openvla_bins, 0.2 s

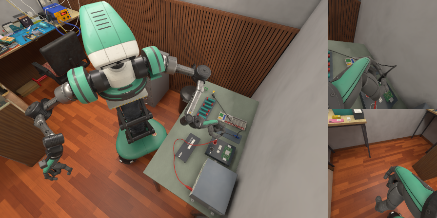R -498 336 761, 37 77 52, -92 40 6, 37, tips 15 11 114, 15 83 114, 6 44 74, -10 40 66, -22 39 59. L 321 150 850, 61 79 2, -74 58 -34, 2, tips 20 -33 106, 19 -57 108, 7 -45 63, -10 -43 56, -22 -41 51. Base. Camera 945, -2 -56 -83

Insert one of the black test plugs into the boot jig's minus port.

128 128 128 128 128 128 99 128 128 128 128 128 128 128 128 128 128 128 128 128 128 128 128 130 128 121 122 111 1 128 129 128 127 127 128 128 128 128 128 128 128 128 128 128 128 128 128
